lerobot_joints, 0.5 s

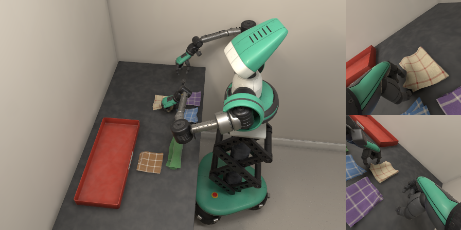R joints 64 95 -66 124 94 -47 5, 414 -294 976, -8 12 -99, 90 43 -2, 25, tips 15 19 124, 16 75 125, 6 44 75, -10 40 66, -21 39 59. L joints 77 21 -95 107 34 -81 100, 452 -57 875, -1 -14 -99, -100 -9 2, 27, tips 15 -18 124, 15 -75 126, 6 -44 74, -10 -40 66, -21 -38 59. Torso joints 279. Base. Camera 150 1208 2229, 15 -66 -74, -98 -21 0
{"right_j1.pos": 64.2, "right_j2.pos": 94.6, "right_j3.pos": -65.6, "right_j4.pos": 124.2, "right_j5.pos": 93.5, "right_j6.pos": -46.9, "right_j7.pos": 5.4, "right_grip.pos": 27, "right_thumb_x.pos": 15.2, "right_thumb_y.pos": 19.0, "right_thumb_z.pos": 123.8, "right_index_x.pos": 15.6, "right_index_y.pos": 75.0, "right_index_z.pos": 125.3, "right_middle_x.pos": 5.8, "right_middle_y.pos": 43.8, "right_middle_z.pos": 74.6, "right_ring_x.pos": -9.8, "right_ring_y.pos": 40.1, "right_ring_z.pos": 65.7, "right_little_x.pos": -21.0, "right_little_y.pos": 38.9, "right_little_z.pos": 59.4, "left_j1.pos": 77.3, "left_j2.pos": 21.1, "left_j3.pos": -94.7, "left_j4.pos": 106.7, "left_j5.pos": 34.1, "left_j6.pos": -80.7, "left_j7.pos": 100.2, "left_grip.pos": 28, "left_thumb_x.pos": 15.2, "left_thumb_y.pos": -18.0, "left_thumb_z.pos": 124.3, "left_index_x.pos": 15.3, "left_index_y.pos": -75.4, "left_index_z.pos": 125.6, "left_middle_x.pos": 6.2, "left_middle_y.pos": -43.6, "left_middle_z.pos": 74.3, "left_ring_x.pos": -9.8, "left_ring_y.pos": -40.3, "left_ring_z.pos": 66.0, "left_little_x.pos": -21.2, "left_little_y.pos": -38.5, "left_little_z.pos": 59.4, "t1.pos": 278.7, "forward.pos": 0.0, "left.pos": 0.0, "turn_left.pos": 0.0}

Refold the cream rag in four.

{"right_j1.pos": 64.2, "right_j2.pos": 94.5, "right_j3.pos": -65.6, "right_j4.pos": 124.1, "right_j5.pos": 93.6, "right_j6.pos": -47.0, "right_j7.pos": 5.4, "right_grip.pos": 27, "right_thumb_x.pos": 15.4, "right_thumb_y.pos": 19.1, "right_thumb_z.pos": 123.8, "right_index_x.pos": 15.5, "right_index_y.pos": 75.1, "right_index_z.pos": 125.3, "right_middle_x.pos": 5.7, "right_middle_y.pos": 43.8, "right_middle_z.pos": 74.5, "right_ring_x.pos": -9.9, "right_ring_y.pos": 40.0, "right_ring_z.pos": 65.4, "right_little_x.pos": -20.7, "right_little_y.pos": 38.8, "right_little_z.pos": 59.4, "left_j1.pos": 77.2, "left_j2.pos": 20.8, "left_j3.pos": -96.3, "left_j4.pos": 105.8, "left_j5.pos": 33.4, "left_j6.pos": -79.3, "left_j7.pos": 101.2, "left_grip.pos": 28, "left_thumb_x.pos": 15.0, "left_thumb_y.pos": -17.5, "left_thumb_z.pos": 124.3, "left_index_x.pos": 15.2, "left_index_y.pos": -75.1, "left_index_z.pos": 125.6, "left_middle_x.pos": 6.0, "left_middle_y.pos": -43.7, "left_middle_z.pos": 73.7, "left_ring_x.pos": -9.9, "left_ring_y.pos": -40.4, "left_ring_z.pos": 65.7, "left_little_x.pos": -21.2, "left_little_y.pos": -38.9, "left_little_z.pos": 59.1, "t1.pos": 278.2, "forward.pos": 0.0, "left.pos": 0.1, "turn_left.pos": 0.0}
